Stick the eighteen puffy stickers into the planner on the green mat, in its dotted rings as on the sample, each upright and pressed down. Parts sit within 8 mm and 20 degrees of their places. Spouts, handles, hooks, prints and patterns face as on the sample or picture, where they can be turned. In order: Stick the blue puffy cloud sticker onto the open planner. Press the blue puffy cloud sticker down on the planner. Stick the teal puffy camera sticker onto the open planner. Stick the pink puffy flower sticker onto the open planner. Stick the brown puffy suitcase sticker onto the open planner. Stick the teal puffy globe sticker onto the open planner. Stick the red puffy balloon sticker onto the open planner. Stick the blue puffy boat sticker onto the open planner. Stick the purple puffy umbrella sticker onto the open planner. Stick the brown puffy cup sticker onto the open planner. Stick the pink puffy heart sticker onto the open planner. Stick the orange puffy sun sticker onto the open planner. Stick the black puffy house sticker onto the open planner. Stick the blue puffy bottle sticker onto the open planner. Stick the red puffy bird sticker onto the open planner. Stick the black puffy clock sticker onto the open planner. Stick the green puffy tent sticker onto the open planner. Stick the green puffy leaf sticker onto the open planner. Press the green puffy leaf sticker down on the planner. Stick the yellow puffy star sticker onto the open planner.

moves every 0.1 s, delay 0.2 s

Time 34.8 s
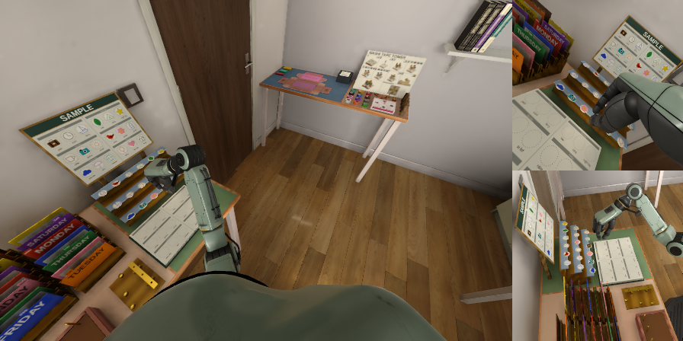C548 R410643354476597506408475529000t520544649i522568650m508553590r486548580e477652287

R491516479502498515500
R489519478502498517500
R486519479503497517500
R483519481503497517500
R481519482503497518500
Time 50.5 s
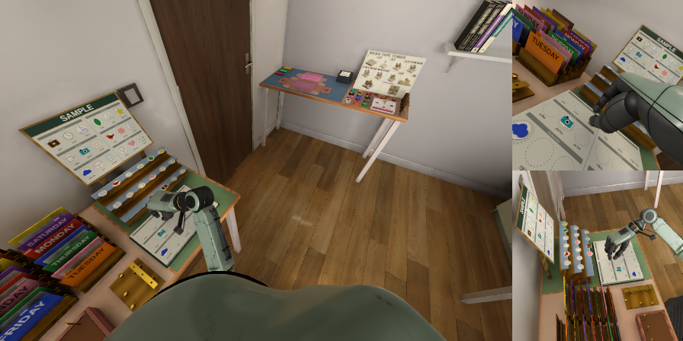C548 R408661333460592505412460526000t520543649i521571650m508553589r486548579e488664258

R492499523504498518500
R492501523503498517500
R491503523503498517500
R492504521503498515500
R492504518503499513500
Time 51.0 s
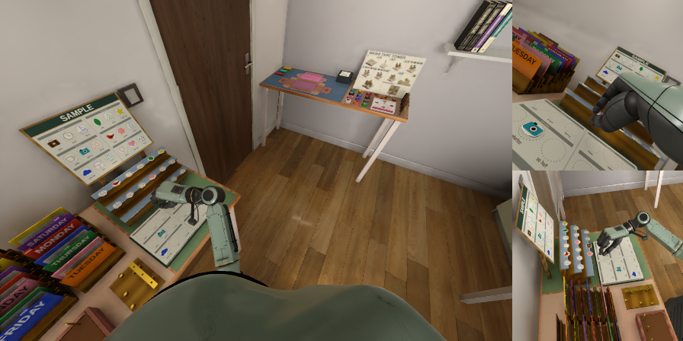C548 R403660346432573507429432519000t520544649i522569650m508553590r486548580e489663263

R491506517502499510500
R491507516501499506500
R494505510
hold
R500499499500501500500
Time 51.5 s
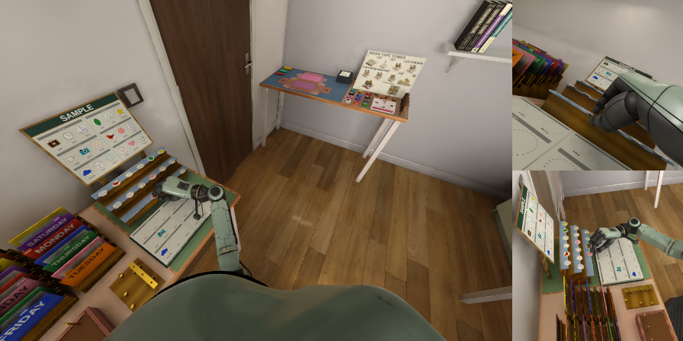C548 R398662357418556508445418514000t520544649i522569650m508553590r486549580e486660271

R500499499
hold
hold
R498500500
R496499500
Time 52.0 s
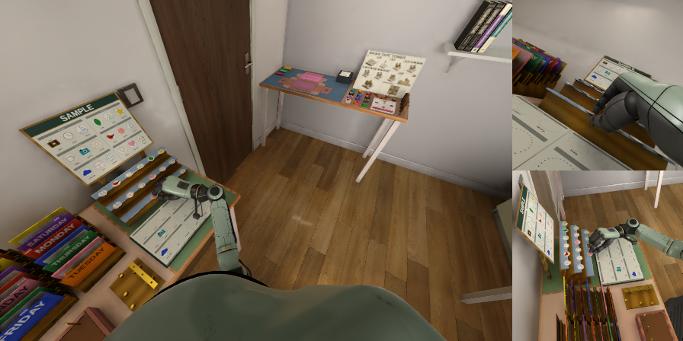C548 R397662358418556508445418515000t520544649i522569650m508553590r486548580e486660271

R496497500
R497494500
R498493500
R499494500
R500493500
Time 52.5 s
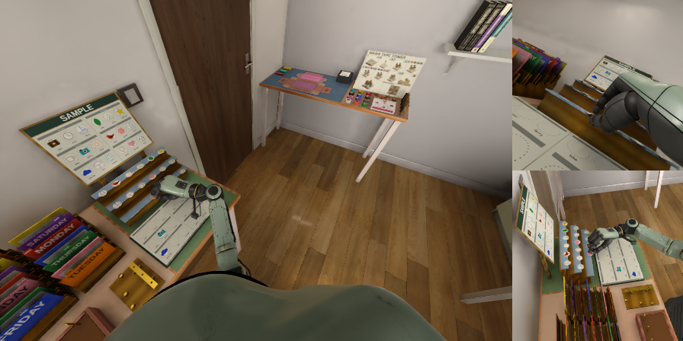C548 R395661357418556508445418515000t519543649i522569650m508553590r486548580e486660272

R501490500
R504487498500501497500t501505498
R510486497499502493500t500505498
R518489495498503490500
R526492495498504487500
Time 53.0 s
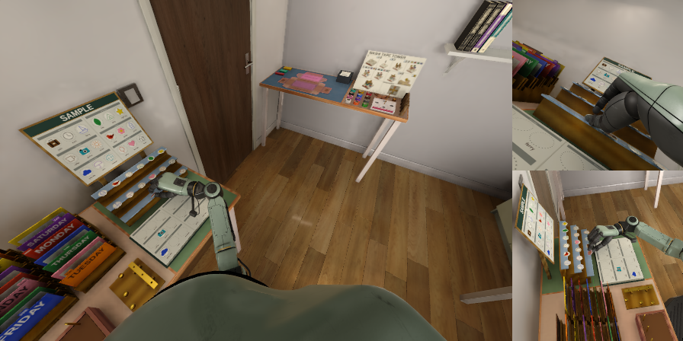C548 R396656357419558509444419515000t520543649i522569650m508553590r486548580e486660271

R530501496497504485500
R530509497497505484500t499499500
R527517498497505483500
R524520499497504484500t499499501
R517518499498503487500t500499501
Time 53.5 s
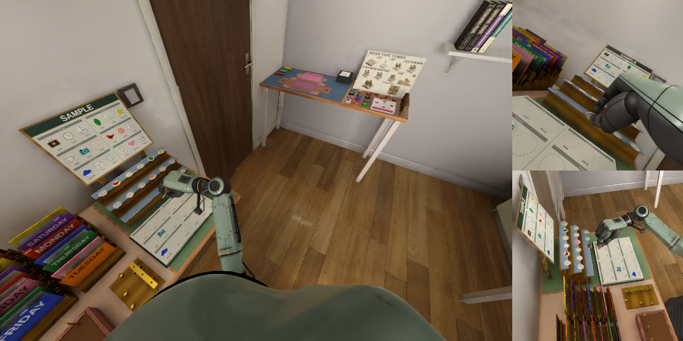C548 R410656355436576511427436523000t520546648i522569650m508553590r486548580e489662268

R511513500498503491500t500499501
R506507500499502495500
hold
hold
hold
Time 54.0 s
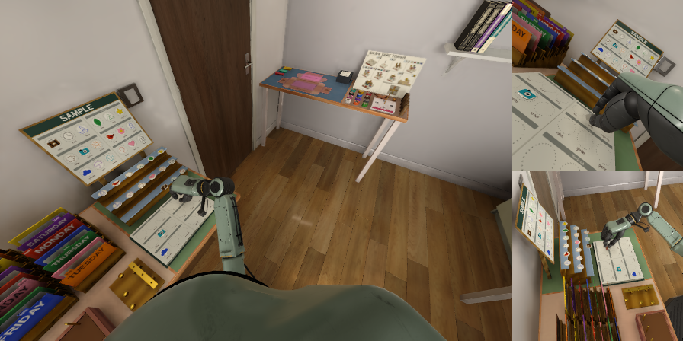C548 R420664355454588512417453531000t519544649i522569650m508553590r486549580e490662266

R506504499499498493500t501500500
R512509498497497487500
R513508498496498485500
R512507499496499484500
R511505499496500483500
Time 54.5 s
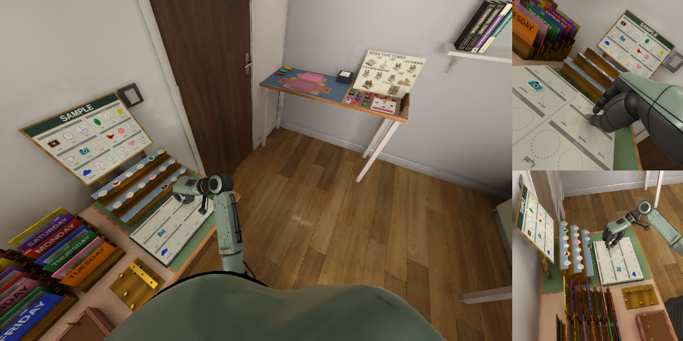C548 R424667354465593508411465530000t520544649i522569650m508553590r486548580e489661269

R509504499496500482500
R505504500496500484500
R501504500497500486500
R500503500t500498500
R500504500499500497500
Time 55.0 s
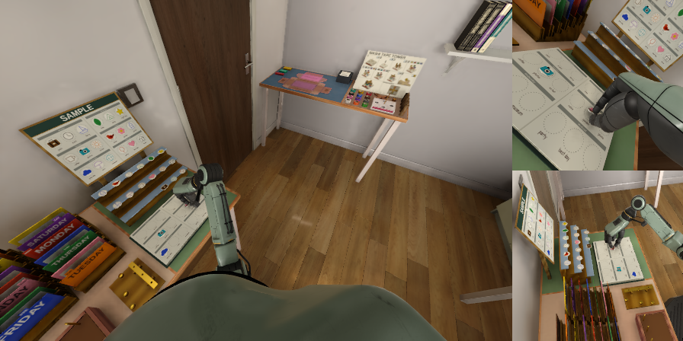C548 R429670353495600501405495531000t520545649i522569650m508553590r486548580e485658277

hold
Rt499499500
hold
hold
Rt500501500
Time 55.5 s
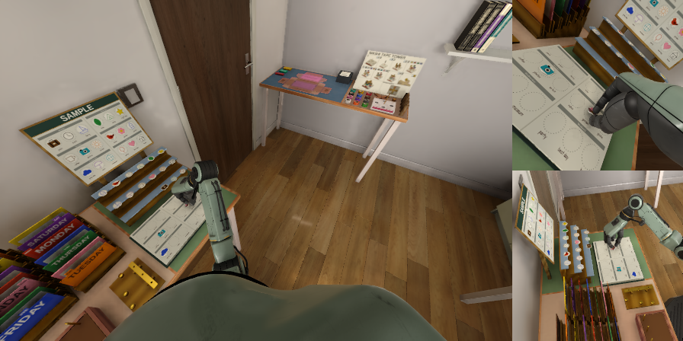C548 R429670354499600500405499531000t520543649i522569650m508553590r486549580e483657279

Rt500498500i499503501
R502504499499500498500t500494500i499507501
R504504499499500497500t500493500i499510500
R504505499i499510500
R503504499499500498500t500498500i499508500
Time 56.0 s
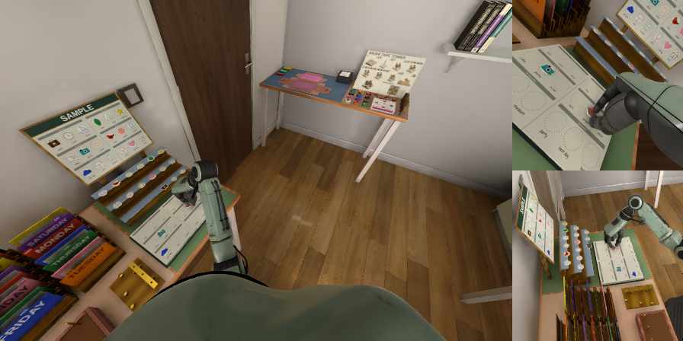C548 R430670353501600500405501531004t519539649i521572650m508553590r486549580e483657279

R504501499
R505498498500500499500
R505498498
R505499497i500498500
R503502498i500496500
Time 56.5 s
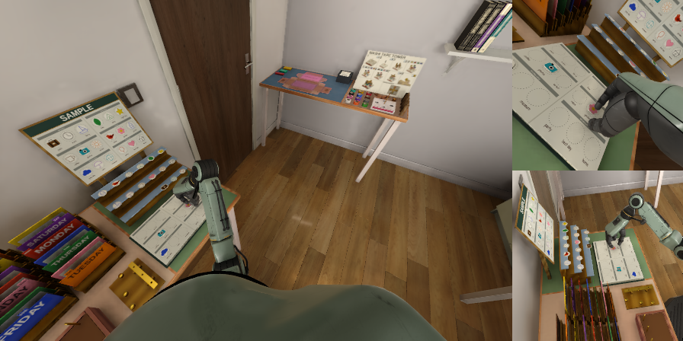C549 R432669352503600499405503531012t519536649i520581650m508553590r486548580e483657279

R501504500
R500505500
R501507500i500498500
R501507500
Ri500498500
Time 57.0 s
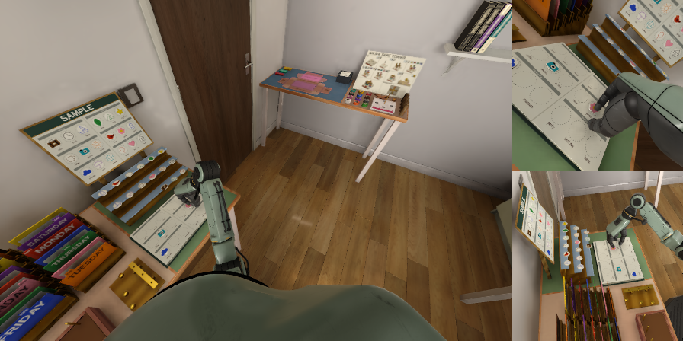C548 R433670352502600499405502531010t519536649i520577650m508553590r486548580e484657279

hold
hold
R501499500500499503500t500502500i500498500
R500491501501499508500t500505500i500495500
R496486504502499512500t500505500i500495500
R492487506502498515500t500505500i500495500
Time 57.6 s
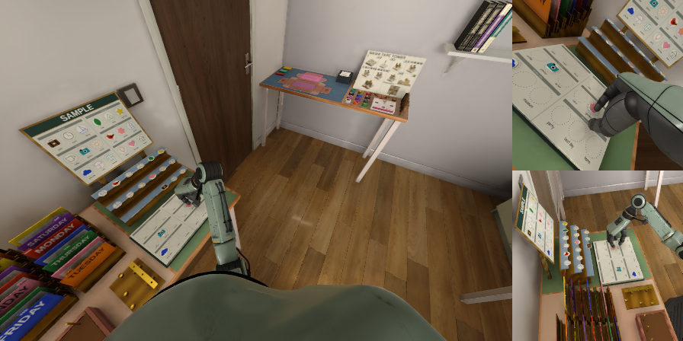C548 R433669352498600500405498530008t519537649i521575650m508553590r486549580e485658278

R488490508502498516500t500501500i500498500m500500499r500500499
R487493510503498517500t500501500i500498500m500500498
R486494510503498517500t500502500m500499500r500499500
R486495509503498517500t500501500i500498500m500499500r500500499
R486496510503498518500t500502500i500499500m500500501r500500501
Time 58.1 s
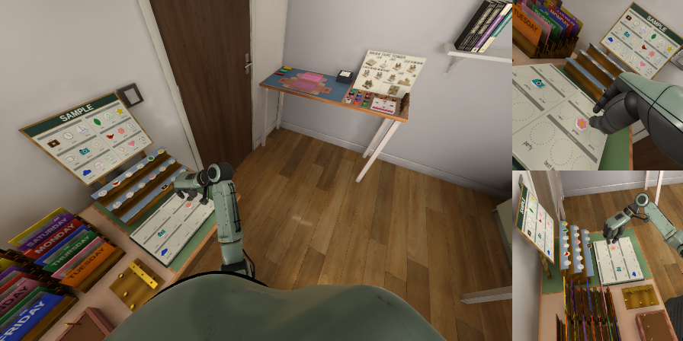C548 R426663356469595504408469526001t519541649i521570650m508553589r486548579e488658277

R485498510503498518500
R485499511503499517500r500500501
R485500511503499517500
R485501510503498518500
R485502510503498517500
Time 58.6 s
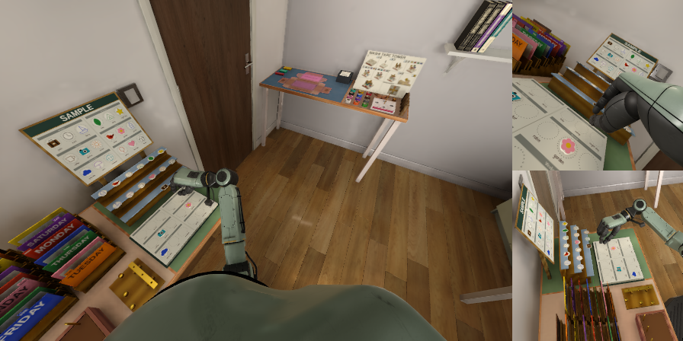C548 R417660362440580507422440520000t519544649i522569650m508552590r486548580e490659276

R486503510503499515500
R487504509502499513500
R486506509501499510500
R484507509501500506500
R489504506501500503500
